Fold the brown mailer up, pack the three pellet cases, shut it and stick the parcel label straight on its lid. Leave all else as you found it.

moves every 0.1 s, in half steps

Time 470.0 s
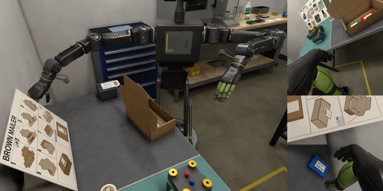C535 R357655448468594513463500407068t515506625i521588626m504590625r487590622l473591608e420595528 L594638449500600500570500572096t515512623i521394624m504394625r488393622l472395602e674591509

R485574495t500508500i500495500m500497500r500496500l500497501
R491562498498502502500t500502500i500499500m500499500
R496550501t500509500i500495500m500497500r500495500l500495500
R500540502t500501500i500496500m500495500r500496500l500496500
R502536502500500500500
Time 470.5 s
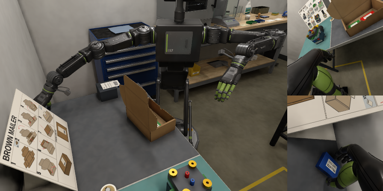C535 R355671447468594513462500407057t515513625i521583626m504585625r487584622l473585609e424604520 L594638449500600500570500572096t515512623i521394624m504394625r488393622l472395602e674591509

R502520502t500502500i500499500m500499500
Rt500510499i500495500m500499500l500499500
Rt501517498i500492500m500497500r500496500l500497500
Rt500503500i500500499m500494500r500494500l500494500
Rt500497500i500502500m500488500r500488500l500488500
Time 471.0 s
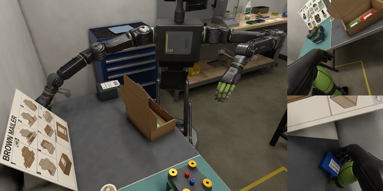C535 R355673447468594513462500407048t515519624i521582625m504582625r487579622l473580609e425606518 L594638449500600500570500572096t515512623i521394624m504394625r488393622l472395602e674591509

Rt500502500i500498500m499500500r500496500l500497500
Rt501513498i500493500m500501500
Rt501524495i500488499m500501499r500503500
Rt501522495i500489499m500497499
Rt501521495i500487498m500494498r500498500l500499500
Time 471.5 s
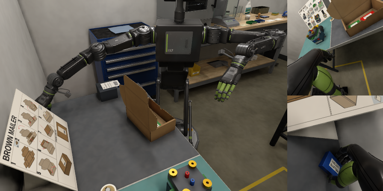C535 R355673447468594513462500407045t516521624i521581626m504582625r487578622l473578609e425606518 L594638449500600500570500572096t515512623i521394624m504394625r488393622l472395602e674591509

Rr500497500
hold
Rm500494499
hold
hold
hold
R503496504
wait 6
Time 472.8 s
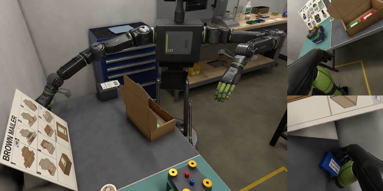C535 R355673447468594513462500407045t516521624i521581625m504581625r487576622l473577609e425606519 L594638449500600500570500572096t515512623i521394624m504394625r488393622l472395602e674591509

R508452509
R511412514
R515398521t500520495i499487498r501496499e469440556
R525406521
R539424522500504500500
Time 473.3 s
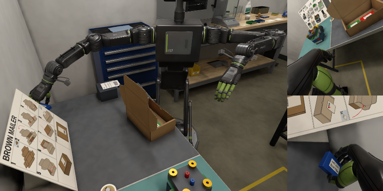C535 R358654450468594513462500407045t516521624i521580625m504581625r487576622l473577609e419595531 L594638449500600500570500572096t515512623i521394624m504394625r488393622l472395602e674591509

R556446523500510500500
R575468525500516498500
R590482528500518498500
R596490529500520500500
R598492530502520500500
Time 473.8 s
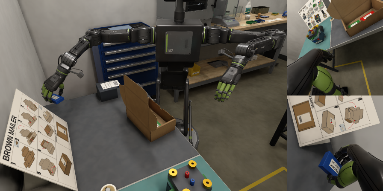C535 R378647457470594516450499414045t516521624i521580625m504581625r487576622l473577609e416593546 L594638449500600500570500572096t515512623i521394624m504394625r488393622l472395602e674591509

R600494528502520498500
R600496528502518498500
R598496530502518500500
R598494530502520500500
R598494530502520498500
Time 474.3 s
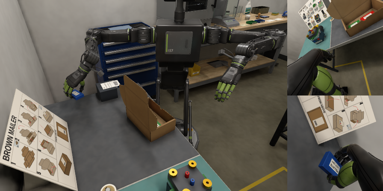C535 R404646465473594522435499424045t516521624i521580625m504581625r487576622l473577609e415593549 L594638449500600500570500572096t515512623i521394624m504394625r488393622l472395602e674591509

R598496530502520498500e505492476
R597496535502520500500e504488473
R596496537502520500500
R595500542502522498500
R593500544502524498500
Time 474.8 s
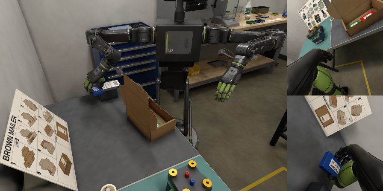C535 R429645475478594526422499437045t516521624i521580625m504581625r487576622l473577609e416591542 L594638449500600500570500572096t515512623i521394624m504394625r488393622l472395602e674591509

R591500546502524500500
R591500546504524499500e517486437
R595502542504524497500e525466425
R595502533502526498500e535448415
R597500523502526500500e553444401
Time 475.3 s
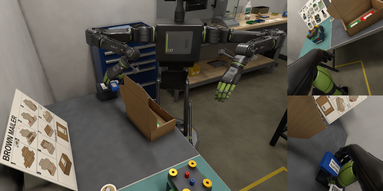C535 R454645486485594530410499456045t516521624i521580625m504581625r487576621l473577609e422585525 L594638449500600500570500572096t515512623i521394624m504394625r488393622l472395602e674590509

R599500512504524499500e568444396
R596500492504518497500e585440398
R590502473502510498500e591438409
R582502452502500500500e596446421
R574500435502490500500e589458436
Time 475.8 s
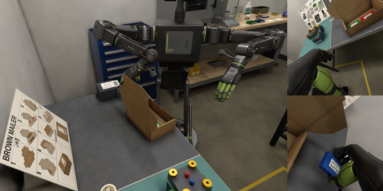C535 R478646481488594532405499468045t516521624i521580625m504581625r487576621l473577609e444569500 L594638448500600500570500572096t515512623i521394624m504394625r488393622l472395602e674591509

R564498425500484498500e577482449
R555498421500484498500e561498459
R548498416500484498500e557508461
R545498413500484498500t499521495m501495499r500497500e558510465
R543498413500486498500
